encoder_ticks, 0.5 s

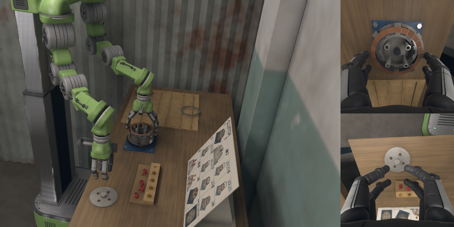R joints 49 5 76 23 132 131 -12, 404 -571 122, 0 0 -100, -8 100 0, 31, tips 18 -24 147, 18 23 146, -18 23 146, -18 -23 146. L joints -44 11 67 20 42 -120 91, 447 -161 77, -1 -1 -100, -100 -9 1, 119, tips 18 66 148, 18 -69 147, -18 -71 147, -18 71 147. Torso joints 764. Base. Camera 762 -1493 975, -12 85 -51, 98 18 8
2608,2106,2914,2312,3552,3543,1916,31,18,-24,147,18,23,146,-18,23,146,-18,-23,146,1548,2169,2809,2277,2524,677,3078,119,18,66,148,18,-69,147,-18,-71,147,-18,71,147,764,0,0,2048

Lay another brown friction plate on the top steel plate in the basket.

2607,2106,2915,2312,3551,3543,1916,31,18,-24,147,18,23,147,-18,23,147,-18,-23,146,1549,2174,2781,2278,2510,703,3062,104,18,59,150,18,-60,149,-18,-71,147,-18,71,147,764,0,0,2048
